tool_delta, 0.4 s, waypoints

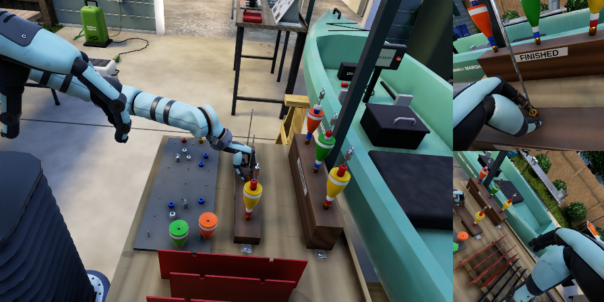R -141 170 231, 0 100 0, 99 0 14, 81, tips 13 -10 103, 18 89 104, 3 90 105. L 100 567 589, 23 86 -45, -88 0 -47, 2, tips 13 -29 104, 13 -51 105, 5 -38 53. Base. Camera 616, 5 63 77, 100 -7 0

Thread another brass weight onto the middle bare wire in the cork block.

R500500500 L494501510500500500498t501490497i502508497m500500500 B500500500
